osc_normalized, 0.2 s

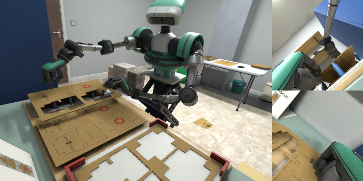R 754 -98 978, 17 8 -98, 98 10 18, 0, tips 21 44 80, 18 48 125, 6 44 75, -10 40 67, -22 39 60. L 498 -27 945, 99 -8 -8, -7 15 -99, 0, tips 15 -40 124, 21 -54 125, 5 -53 124, -12 -50 121, -28 -52 109. Base. Camera 944 633 1279, -66 -63 -41, -71 70 8

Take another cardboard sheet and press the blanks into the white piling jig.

[0.001, 0.003, -0.022, 0.000, 0.000, 0.000, 1.00, 0.000, 0.000, 0.000, 0.000, 0.000, 0.000, 0.000, 0.000, 0.000, 0.000, 0.000, 0.000, 0.000, 0.000, 0.000, 0.002, 0.001, -0.020, -0.003, 0.057, -0.001, 1.00, 0.000, 0.000, 0.000, 0.000, 0.000, 0.000, 0.000, 0.000, 0.000, 0.000, 0.000, 0.000, 0.000, 0.000, 0.000, 0.000, 0.000, 0.000]
